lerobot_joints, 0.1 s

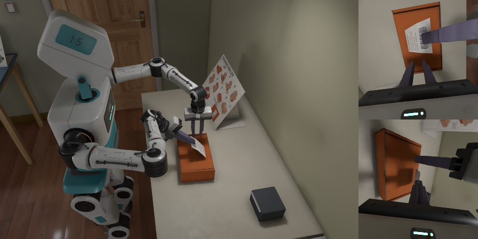R joints 94 18 -101 119 41 -90 14, 506 -16 178, 74 2 -67, 67 2 75, 0. L joints 94 15 -94 71 95 -89 -32, 539 63 147, 0 0 -100, -100 -3 0, 27. Torso joints 382. Base. Camera 424 -929 1156, 2 74 -67, 100 -4 -2
{"right_j1.pos": 94.2, "right_j2.pos": 17.6, "right_j3.pos": -100.8, "right_j4.pos": 119.0, "right_j5.pos": 41.5, "right_j6.pos": -89.9, "right_j7.pos": 13.7, "right_grip.pos": 0, "left_j1.pos": 94.4, "left_j2.pos": 14.7, "left_j3.pos": -93.6, "left_j4.pos": 70.5, "left_j5.pos": 95.0, "left_j6.pos": -89.1, "left_j7.pos": -32.4, "left_grip.pos": 21, "t1.pos": 381.9, "forward.pos": 0.0, "left.pos": 0.0, "turn_left.pos": 0.0}

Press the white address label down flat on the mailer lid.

{"right_j1.pos": 92.7, "right_j2.pos": 17.8, "right_j3.pos": -102.2, "right_j4.pos": 118.8, "right_j5.pos": 39.3, "right_j6.pos": -89.3, "right_j7.pos": 14.4, "right_grip.pos": 0, "left_j1.pos": 94.4, "left_j2.pos": 14.7, "left_j3.pos": -93.6, "left_j4.pos": 70.5, "left_j5.pos": 95.0, "left_j6.pos": -89.1, "left_j7.pos": -32.4, "left_grip.pos": 21, "t1.pos": 381.9, "forward.pos": 0.1, "left.pos": 0.1, "turn_left.pos": 0.0}
